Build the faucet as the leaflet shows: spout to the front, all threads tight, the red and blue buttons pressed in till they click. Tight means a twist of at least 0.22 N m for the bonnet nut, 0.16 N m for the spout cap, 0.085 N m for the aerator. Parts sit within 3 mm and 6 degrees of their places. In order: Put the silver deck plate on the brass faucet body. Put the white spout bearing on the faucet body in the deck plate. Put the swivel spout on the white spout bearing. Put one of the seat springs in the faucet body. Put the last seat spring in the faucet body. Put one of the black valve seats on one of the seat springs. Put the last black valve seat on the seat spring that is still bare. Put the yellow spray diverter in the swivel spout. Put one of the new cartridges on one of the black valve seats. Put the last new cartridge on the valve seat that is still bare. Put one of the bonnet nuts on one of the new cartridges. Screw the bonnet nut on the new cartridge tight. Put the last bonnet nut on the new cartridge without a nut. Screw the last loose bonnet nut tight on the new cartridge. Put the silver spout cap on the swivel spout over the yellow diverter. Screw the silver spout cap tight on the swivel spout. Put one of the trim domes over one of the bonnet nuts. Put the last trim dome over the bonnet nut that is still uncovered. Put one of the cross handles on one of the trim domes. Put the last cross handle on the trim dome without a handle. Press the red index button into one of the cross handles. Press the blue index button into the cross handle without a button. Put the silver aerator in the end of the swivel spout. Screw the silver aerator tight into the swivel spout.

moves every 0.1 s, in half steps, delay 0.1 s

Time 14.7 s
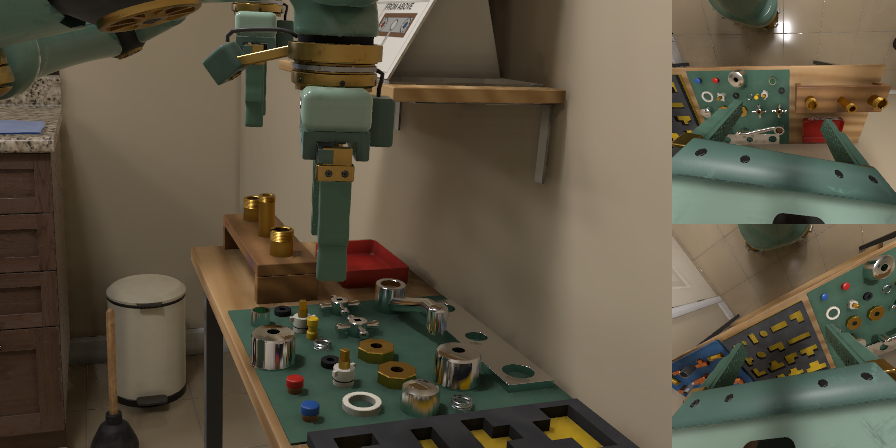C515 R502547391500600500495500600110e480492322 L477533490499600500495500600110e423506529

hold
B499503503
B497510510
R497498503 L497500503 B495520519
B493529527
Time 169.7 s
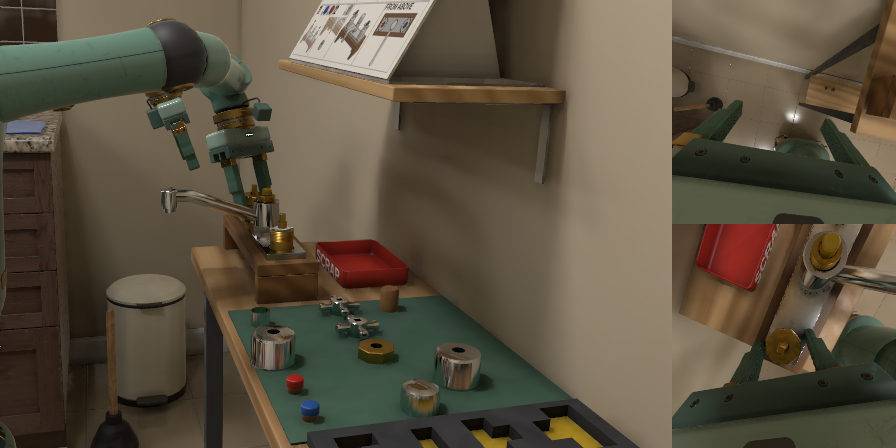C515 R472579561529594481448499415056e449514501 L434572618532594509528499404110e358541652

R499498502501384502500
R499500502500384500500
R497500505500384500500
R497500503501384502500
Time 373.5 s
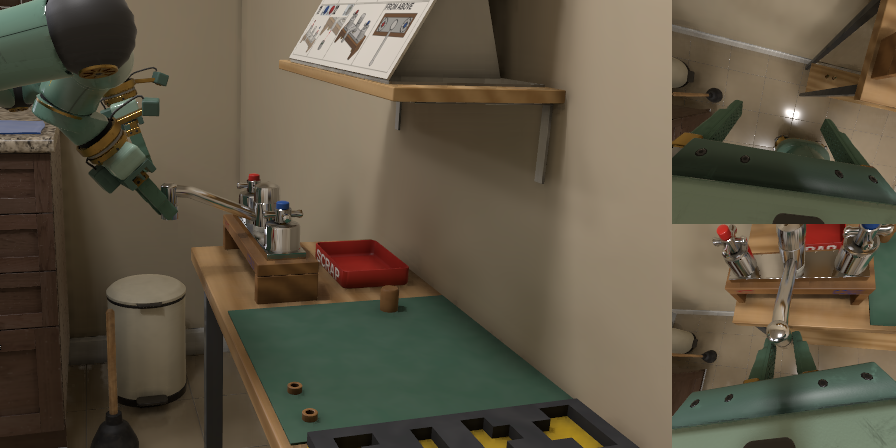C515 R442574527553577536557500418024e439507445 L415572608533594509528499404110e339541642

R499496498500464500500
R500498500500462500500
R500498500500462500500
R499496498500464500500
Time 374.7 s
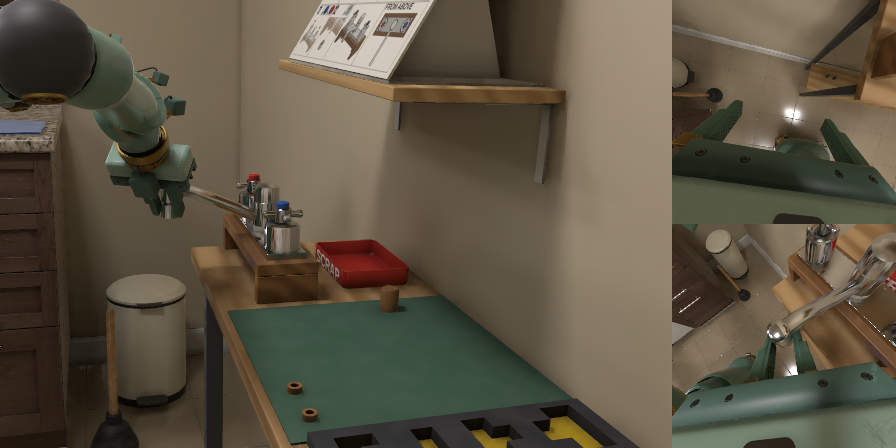C515 R442574526507577564599501488024e435511422 L415572608533594509528499404110e339541642

R500496500501490498500
hold
hold
R499502498
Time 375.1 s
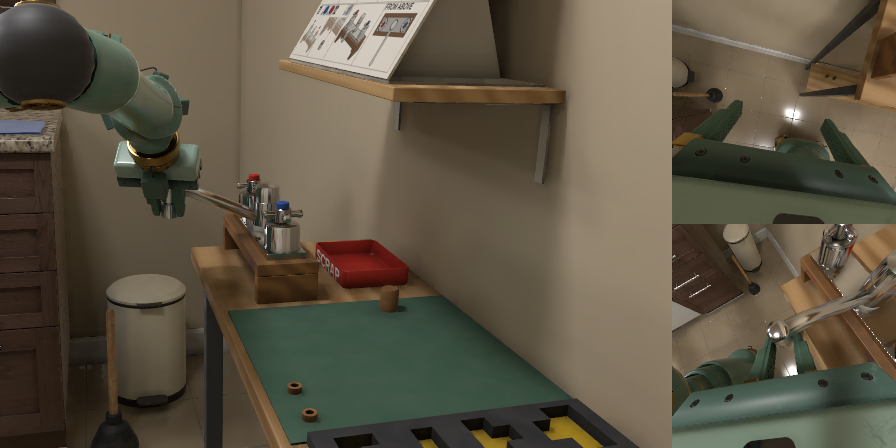C515 R443574526500577564600501499024e435512422 L415572608533594509528499404110e339541642

R499506498
R499506498
R498506501
R498506501
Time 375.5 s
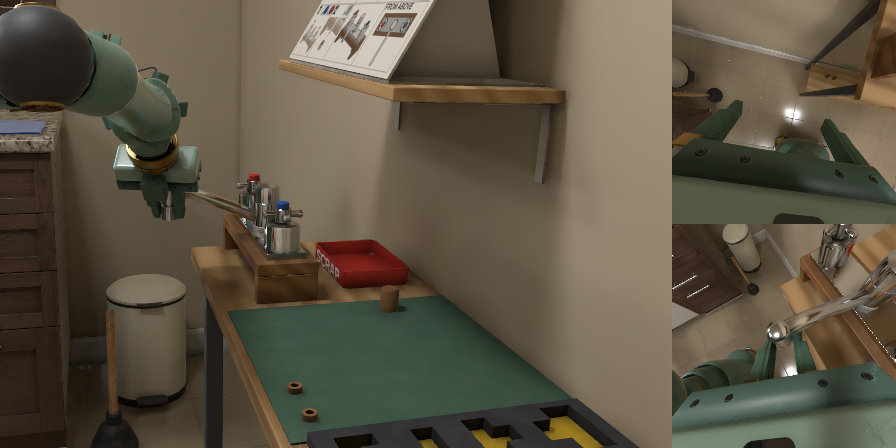C515 R443575526501576565600499499024e435513422 L415572608533594509528499404110e339541642

hold
hold
R500504500499504502515
R500504500499510504511
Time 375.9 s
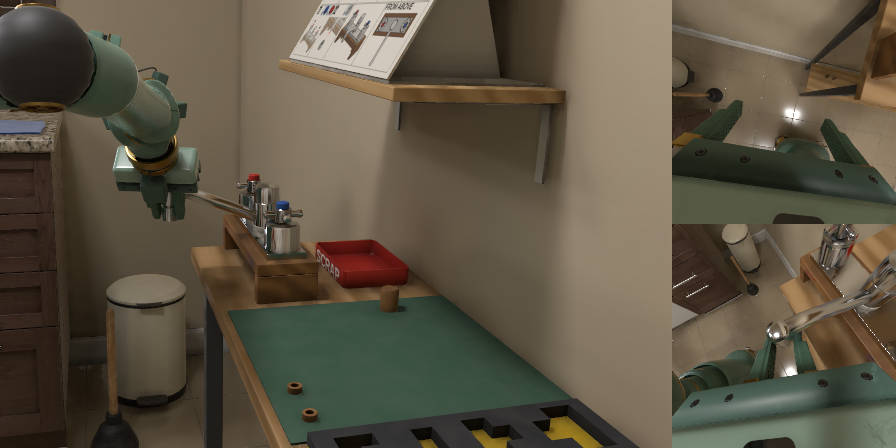C515 R443575526501576565600499499024e435513422 L415572608533594509528499404110e339541642

R500504500497526503500
R498502499496544501500e503494512
R496500501496564501500
R499500502496580501500
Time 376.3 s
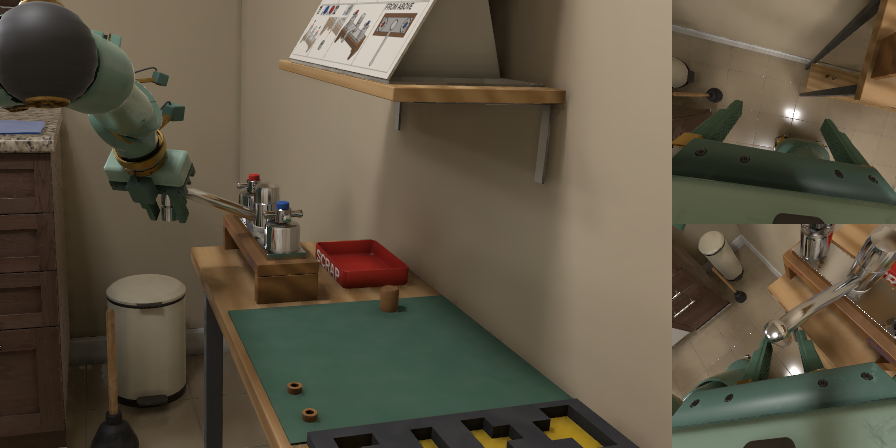C515 R443576526516578561597500474035e436512423 L415572608533594509528499404110e339541642

R501498504498592501500
R501500502498606501500
R500500500496616501500
R500500500497618503500e493472656
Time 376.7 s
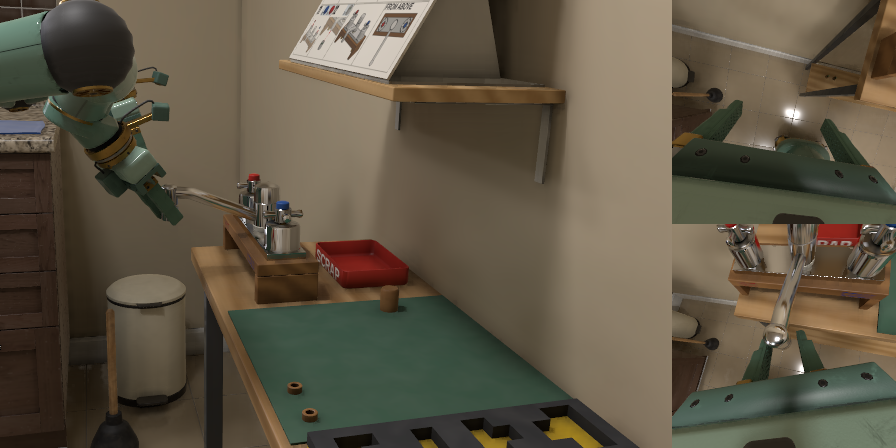C515 R443576527551579533554501416035e440511441 L415572608533594509528499404110e339541643

R498502501497618503500
R499502498497618503500
R497502497499614504500
R495500497499602504500
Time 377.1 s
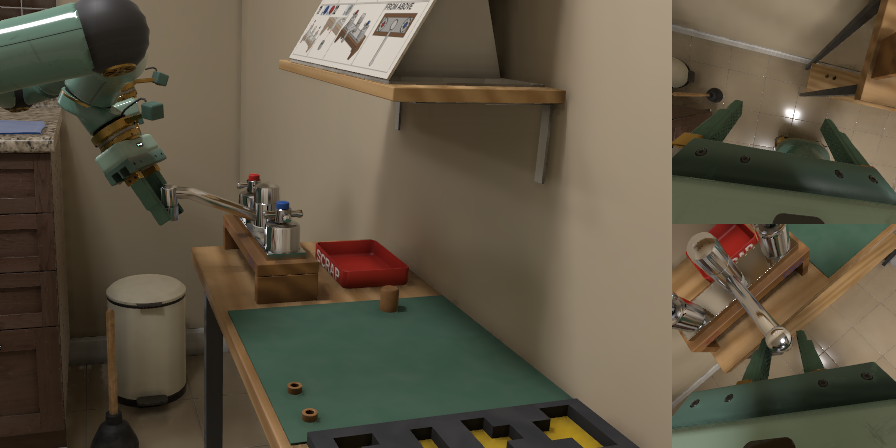C515 R444577527558581487478500402035e437508471 L415572608533594509528499404110e339541643

R495500497499582504465
R498500499501550502500
R499500498500514500500
R499500498500476500500
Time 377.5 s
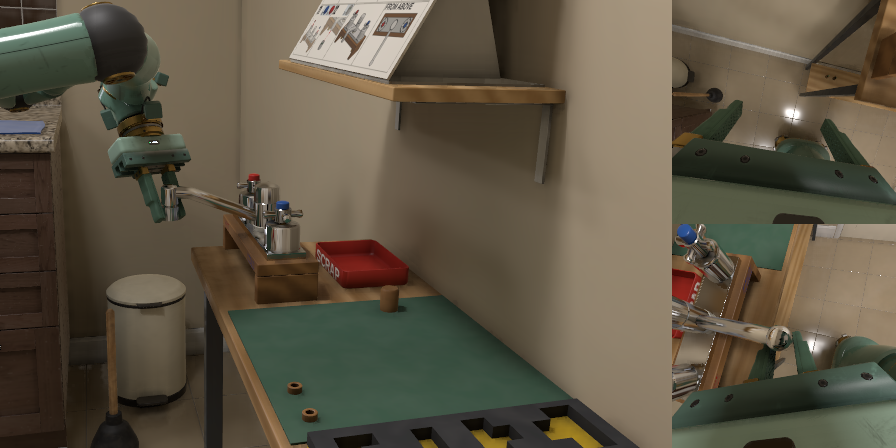C515 R443577527538582457426499433025e433511482 L415572608533594509528499404110e339541643

R500500500502442499500
R502498499502410499500
R502498499501390502500
R502498501501384502500
